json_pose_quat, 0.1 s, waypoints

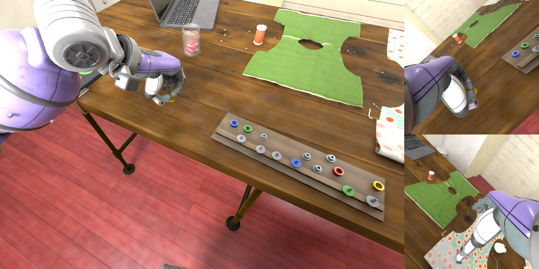R 500 -352 311, 0 0 -100, 100 0 0, 96, tips 15 -12 123, 21 106 124, 4 106 125, -13 107 122. L 477 147 51, 6 -3 -100, -88 47 -7, 0, tips 18 -37 106, 19 -54 108, 7 -44 70, -10 -41 62. Base. Head 11 55. Camera 182 14 354, 56 11 -82, 20 -98 0
{"right": {"position": [0.500, -0.352, 0.311], "rotation": [0.000, -0.707, -0.707, -0.001], "gripper": 0.096, "thumb": [0.015, -0.012, 0.123], "index": [0.021, 0.106, 0.124], "middle": [0.004, 0.106, 0.125], "ring": [-0.013, 0.107, 0.122]}, "left": {"position": [0.477, 0.147, 0.051], "rotation": [0.018, -0.513, 0.857, -0.030], "gripper": 0.000, "thumb": [0.018, -0.037, 0.106], "index": [0.019, -0.054, 0.108], "middle": [0.007, -0.044, 0.070], "ring": [-0.010, -0.041, 0.062]}, "base": [0.000, 0.000, 0.000], "head": [0.199, 0.960]}

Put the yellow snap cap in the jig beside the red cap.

{"right": {"position": [0.501, -0.351, 0.311]}, "left": {"position": [0.515, 0.263, 0.051], "rotation": [0.023, -0.563, 0.825, -0.027], "thumb": [0.018, -0.038, 0.105], "index": [0.019, -0.053, 0.107], "middle": [0.007, -0.043, 0.071]}, "head": [0.205, 0.958]}
